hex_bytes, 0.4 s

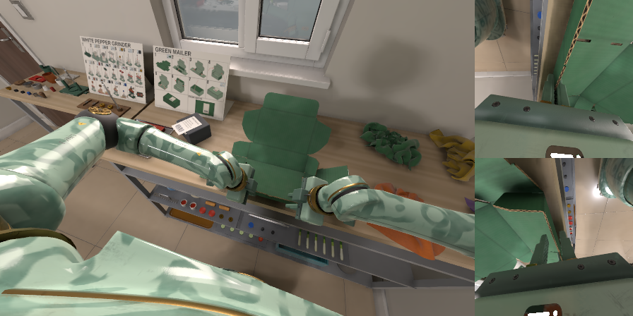R 168 484 213, -24 90 37, -31 29 -90, 23. L 52 515 261, 43 89 17, 29 -31 90, 3. Base. Head 17 52. Camera 564, 0 78 62, 100 0 0

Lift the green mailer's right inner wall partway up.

7FA80895F7F28097DEFFF800800800800800800FFC800800800800800
